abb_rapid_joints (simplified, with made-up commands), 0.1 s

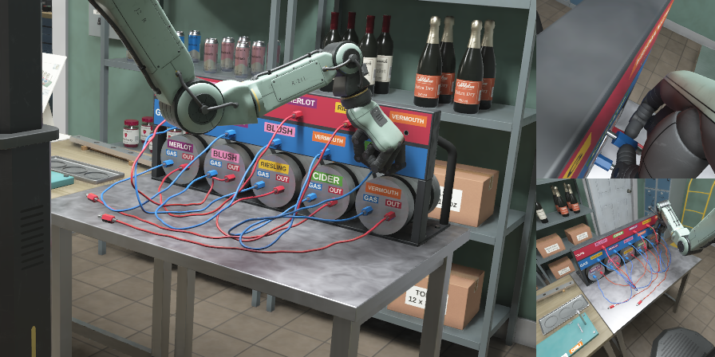R joints 27 28 83 -11 -87 65, 664 -308 158, 27 28 -92, 7 -96 -28, 0, tips 22 46 128, 24 75 131, 8 54 76, -14 52 67. Torso joints 758. Base. Camera -859 -987 558, 82 51 -25, 54 -84 7
MoveAbsJ [27.2,27.9,82.8,-11.2,-87.3,64.8], v10, fine, tool0;
g_MoveTo 0.0;
Set_thumb [22.1,45.6,128.2];
Set_index [23.6,75.0,130.6];
Set_middle [8.1,54.3,75.6];
Set_ring [-13.7,51.7,67.3];
Set_torso [758.3];
Set_base [0.0,0.0,0.0];

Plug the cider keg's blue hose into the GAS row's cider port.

MoveAbsJ [27.2,27.9,83.1,-11.1,-87.1,64.9], v20, fine, tool0;
Set_thumb [24.5,58.7,121.7];
Set_index [26.1,62.0,124.1];
Set_middle [8.1,54.3,75.5];
Set_ring [-13.7,51.8,67.7];
